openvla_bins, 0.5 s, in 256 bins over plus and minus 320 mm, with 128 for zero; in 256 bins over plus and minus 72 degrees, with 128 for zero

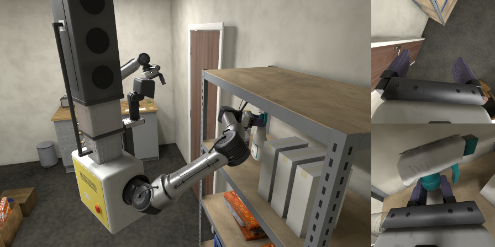R 366 -11 1136, 98 18 -1, -8 37 -92, 32. L -180 -230 1450, 41 88 24, -79 47 -38, 94. Base. Camera 631, -1 -93 -37

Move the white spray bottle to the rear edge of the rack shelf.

128 128 128 128 128 128 0 128 128 128 128 128 128 255 144 119 128
